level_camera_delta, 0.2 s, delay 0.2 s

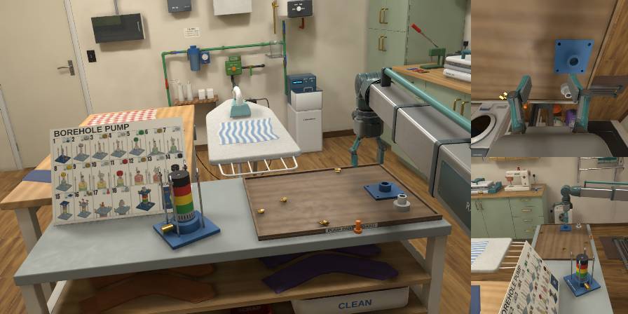R 356 460 1124, 0 100 0, 99 0 14, 67. Camera 581, -3 35 94, 100 8 0

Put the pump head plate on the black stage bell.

R561515514500505500500
